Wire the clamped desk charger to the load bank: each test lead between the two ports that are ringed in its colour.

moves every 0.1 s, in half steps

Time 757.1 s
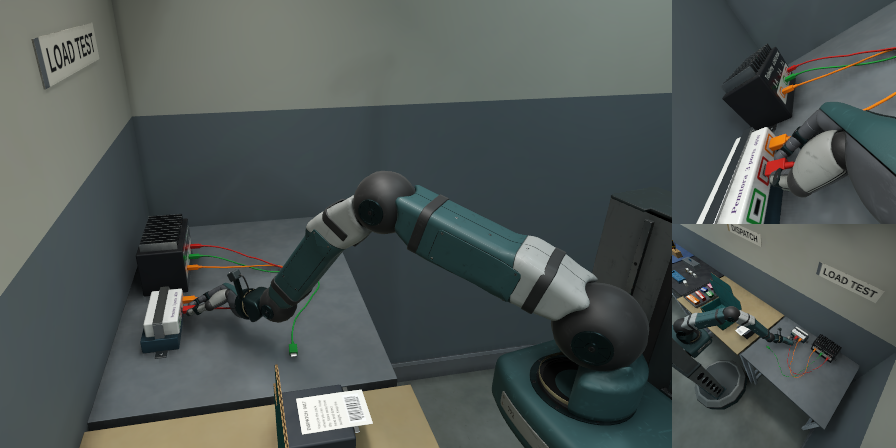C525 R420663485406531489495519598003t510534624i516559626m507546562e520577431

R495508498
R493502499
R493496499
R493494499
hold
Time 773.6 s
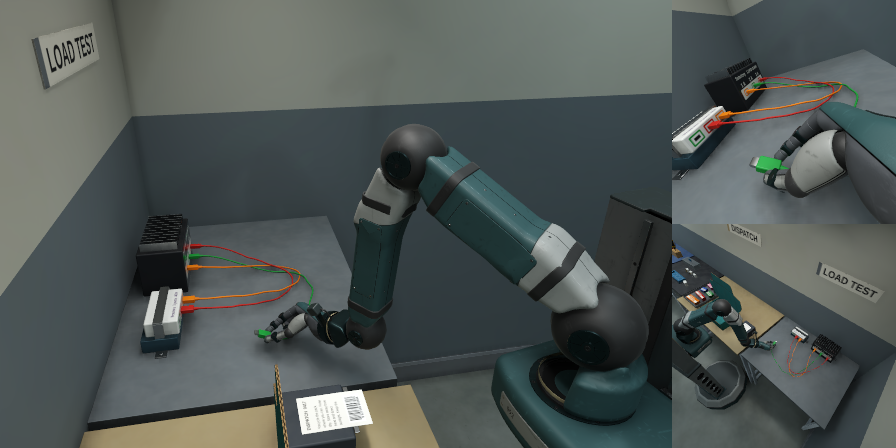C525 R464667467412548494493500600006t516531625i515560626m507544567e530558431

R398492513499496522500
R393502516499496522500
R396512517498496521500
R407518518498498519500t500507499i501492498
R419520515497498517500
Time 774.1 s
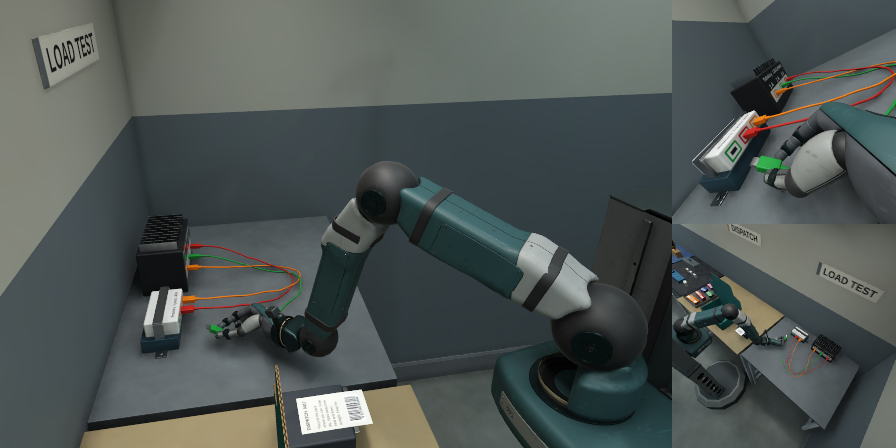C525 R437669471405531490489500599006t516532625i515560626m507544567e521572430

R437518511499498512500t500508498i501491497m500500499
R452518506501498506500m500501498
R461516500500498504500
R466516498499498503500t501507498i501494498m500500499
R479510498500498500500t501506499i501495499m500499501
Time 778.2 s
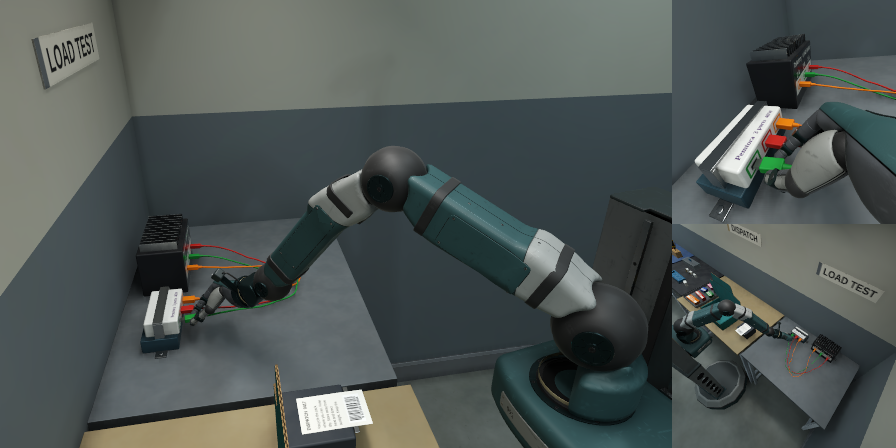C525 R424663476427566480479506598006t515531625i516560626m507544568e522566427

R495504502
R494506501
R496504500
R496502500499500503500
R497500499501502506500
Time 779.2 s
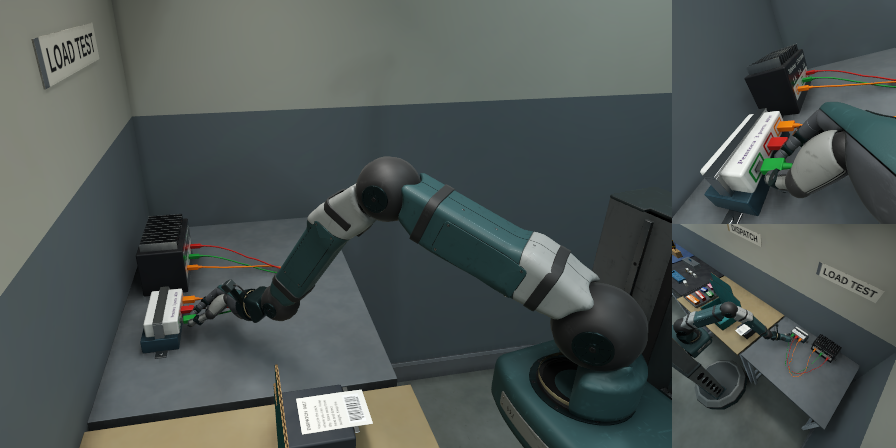C525 R423664476414548485484502599005t514532625i515560626m507544566e521570428

R505504496499506531500
R503502497500504520500m500501498
Rt502509498i501491497m500501498
Rt502508498m500501499
R499498498501500502500t502509498
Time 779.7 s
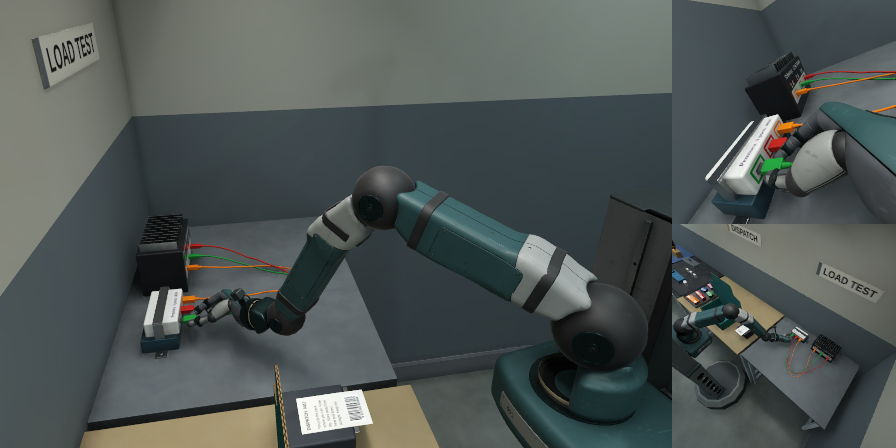C525 R423664475408538487486500599006t514532625i516560626m507545564e519574428

Rt501507498i501493498m500499501
Rm500499503
Rt502509498i502491498
R497500499496500500500t502515496i502485495
R496500500493502499500t503523492i504477491
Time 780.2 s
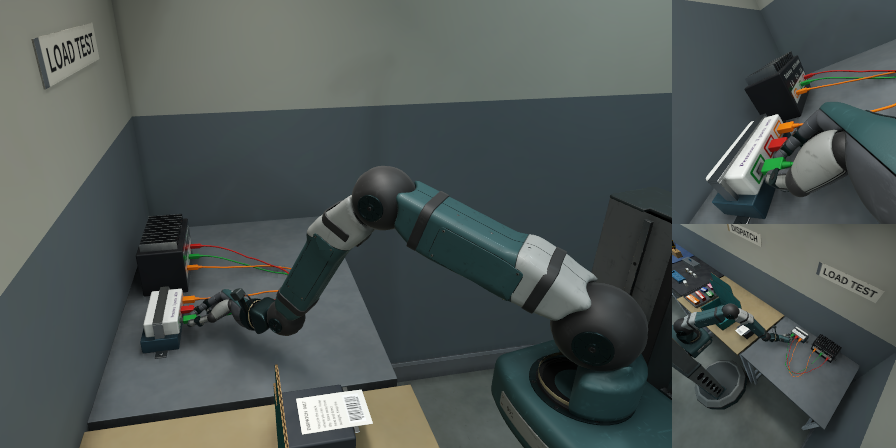C525 R423664475408538487486501599005t514533625i515560626m507544566e519574428

R496500500491502500500t504528489i505471487m500501498
R496500500490502498500t505529488i506471486
R495498498488502497500i504471486m500500497
R492498497483504497500m500500498
R492498497486504498500
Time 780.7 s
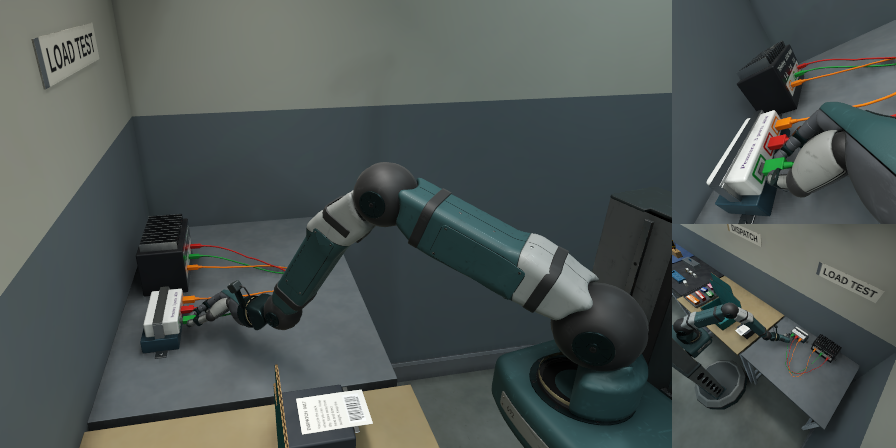C525 R423664475409538485489513599004t512533624i516559626m507545563e520572428

R490500498488502499500
hold
R493500499497500499500
hold
hold
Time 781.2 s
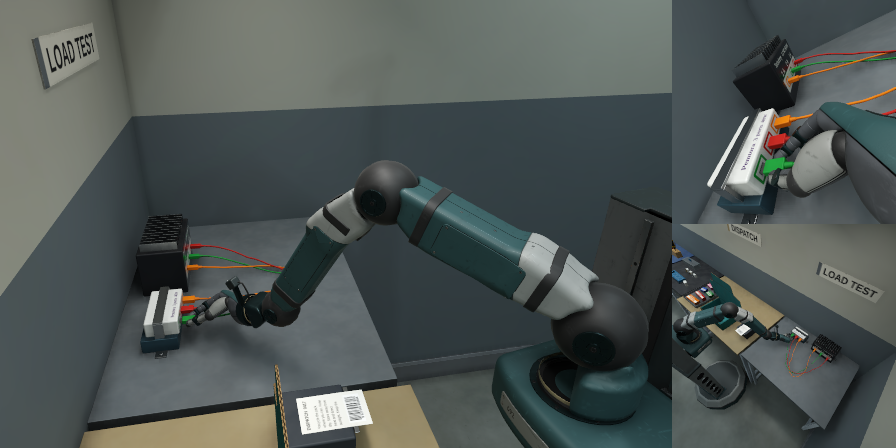C525 R422664475409538484490517598004t511534624i516559626m507545563e520572427

R493502499t507531487i506468485
R493504499t508533485i507466483
R492504497t508534485i507466482
Ri507465482
R492496497
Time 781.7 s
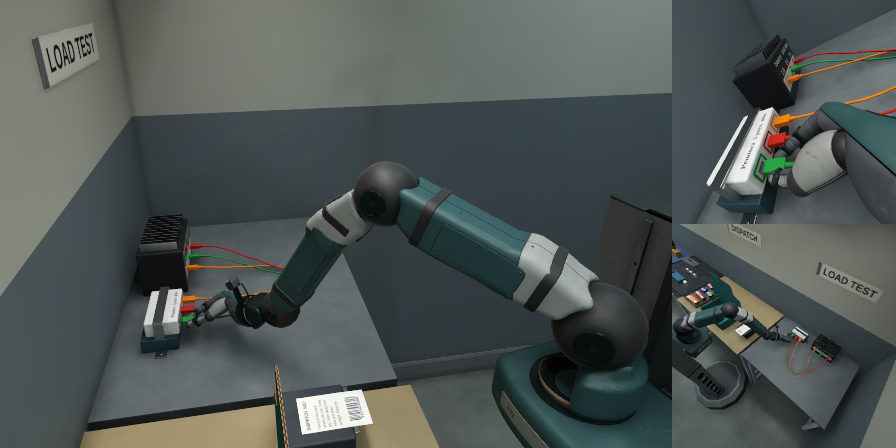C525 R422664475409538484490517598003t511534624i516560626m507545563e520572427

R492490497
hold
hold
R492504497
R492508497
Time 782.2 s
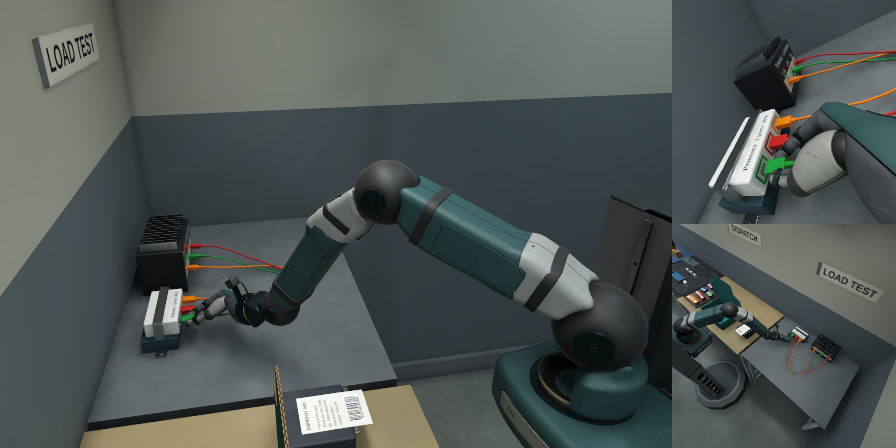C525 R422664475409538484490517598003t510534624i515560626m507545563e520571427

R492508497
hold
R492496497
R492492497
R492492497
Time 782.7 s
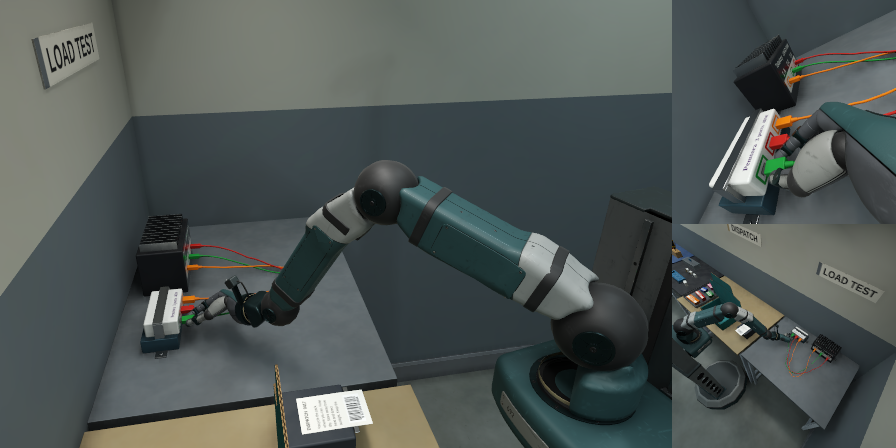C525 R422663475409538484490517598003t510535624i515560626m507545563e520571427

hold
R494504496
R494508496
R492508497
hold
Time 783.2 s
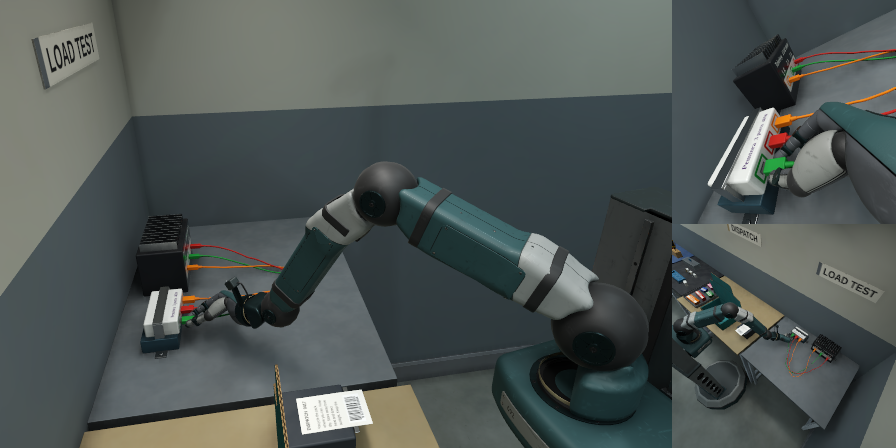C525 R422664475409538484490517598003t510534624i515560626m507545563e520572427

R492498497
R492492497
R492492497
hold
R492504497
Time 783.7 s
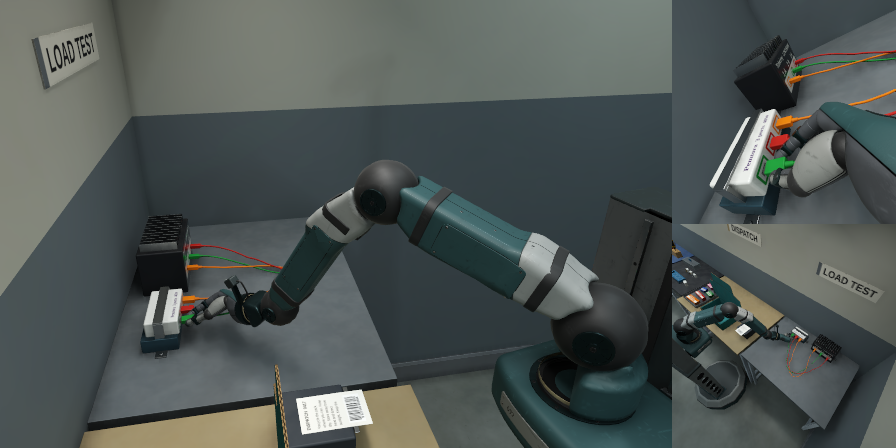C525 R422663475409538484490517598003t510535624i515560626m507545563e520571427

R492508497
R492508497
hold
R492496497
R492492497
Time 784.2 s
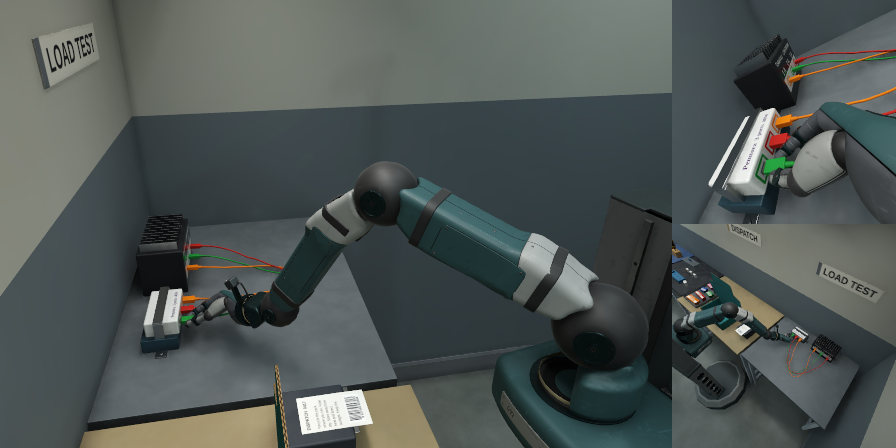C525 R422663475409538484490517598003t510535624i515560626m507545563e520572427

R492492497
hold
R494500496
R494504496
hold
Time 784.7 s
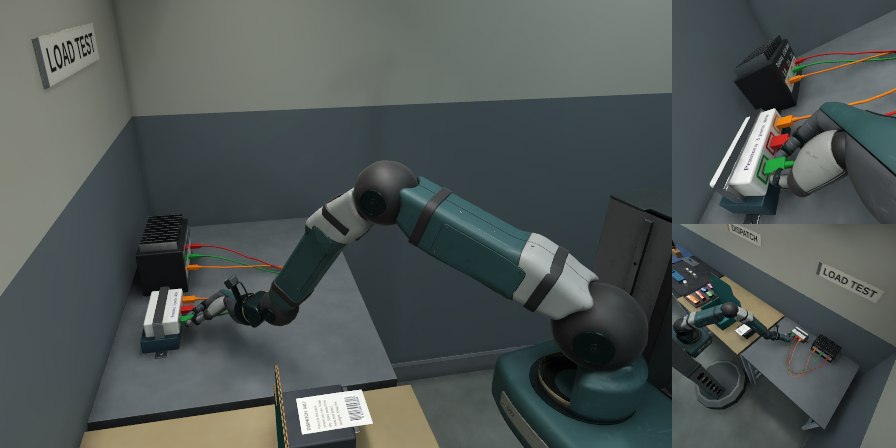C525 R422663475409538484490517598003t510535624i515560626m507545563e520572427

hold
hold
R491504495t509535483i508463480
R491506495
hold
R489502494
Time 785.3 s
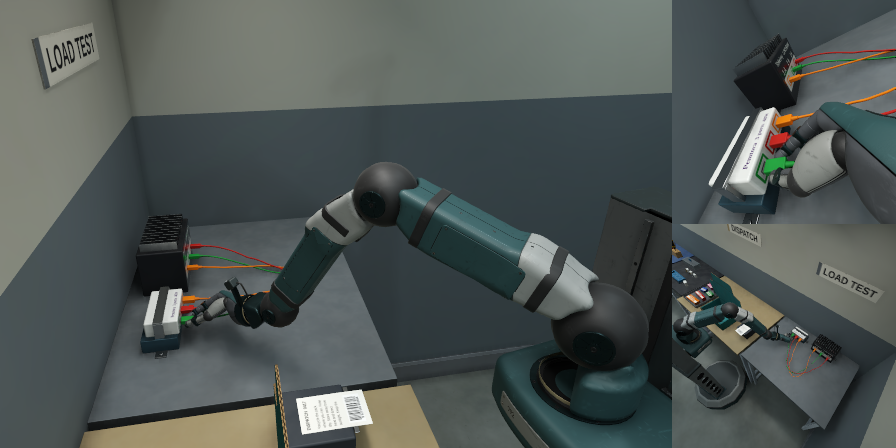C525 R422664475409538484490517598003t510535624i515560626m507545563e519572427

R489496494
R489492494
hold
hold
R491504495501500502500
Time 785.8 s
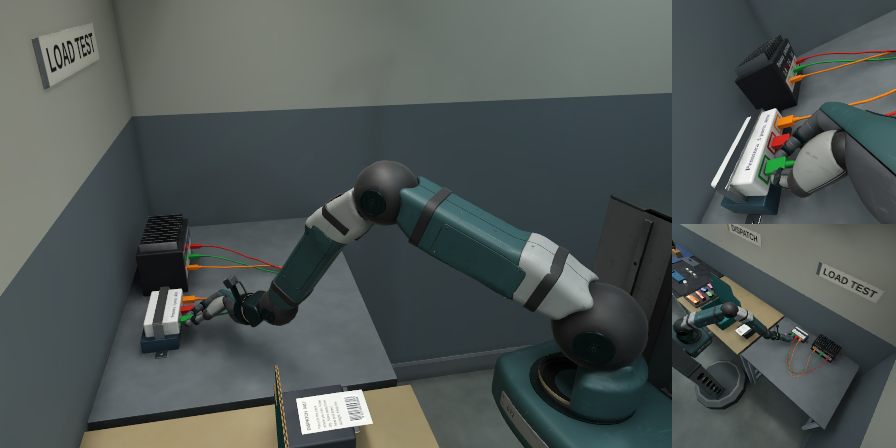C525 R421663475409538484490517598002t509535623i515560626m507545563e520572427

R490508493
hold
hold
R489498494
R489494494
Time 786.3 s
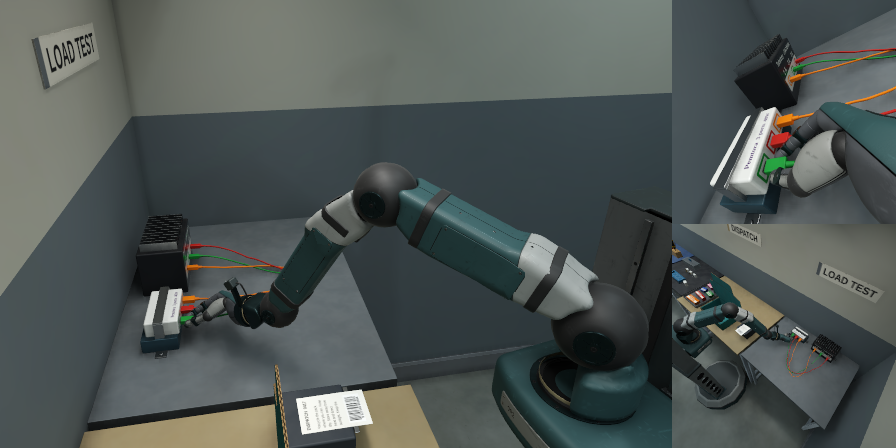C525 R421664475409537484490517598002t510535624i515560626m507545563e519572427

R489492496
R491496495
R491502495
R490508493
R490508493
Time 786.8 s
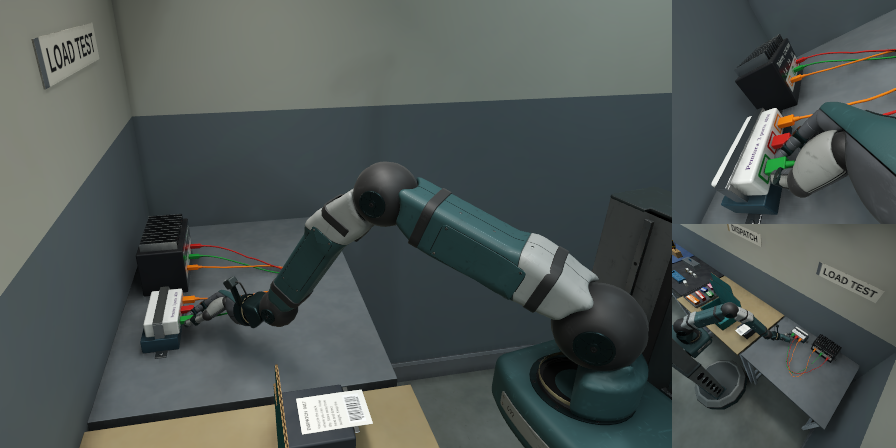C525 R421664475409537484490517598002t510535624i515560626m507545563e519572427

hold
R489498494
R489494494
R489492496
R491496495500500500500
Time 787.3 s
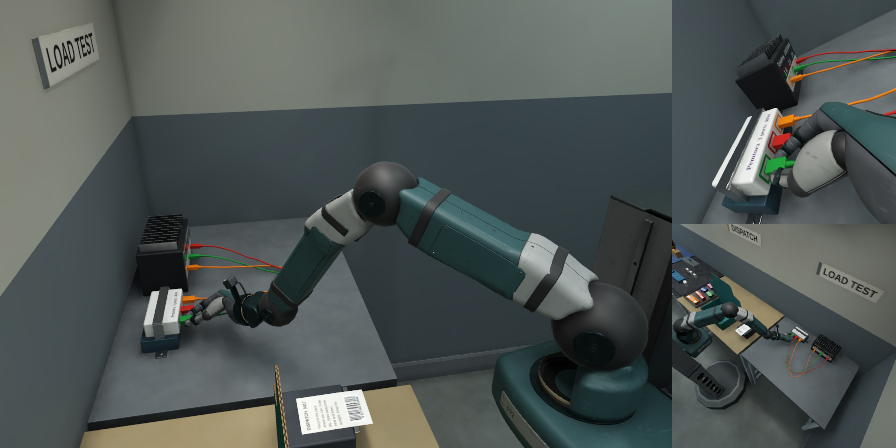C525 R421663475409538484490517598002t509535623i515560626m507545563e519572427

R491502495
R491508495
hold
hold
R489500494
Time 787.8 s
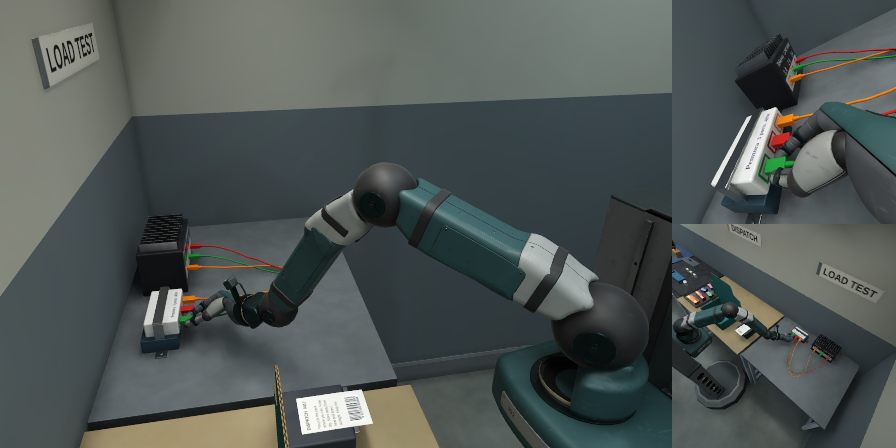C525 R421664475409537484490517598003t510535624i515560626m507545563e519572427

R489496494
R489494494
hold
R491500495
R491502495
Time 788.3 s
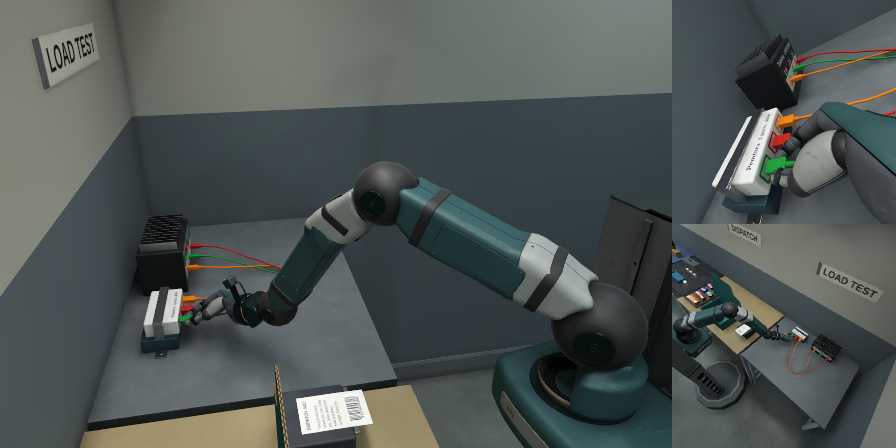C525 R421663475409538484490517598002t509535624i515560626m507545563e519572427

hold
hold
R489504494t510536483i508461479
R489506494
hold
R488504492500498500500i508461478
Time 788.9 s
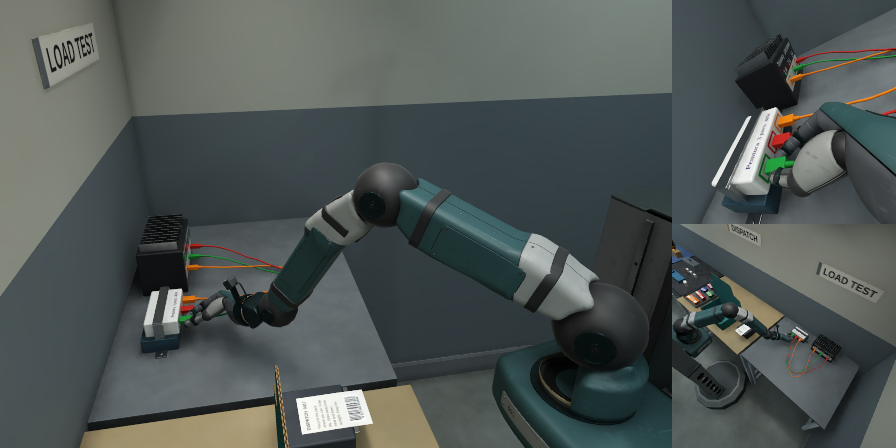C525 R421664475409537484490517598003t510535624i516560626m507545563e519572427

R488500492
R488496492
hold
hold
R488502492
R488506492
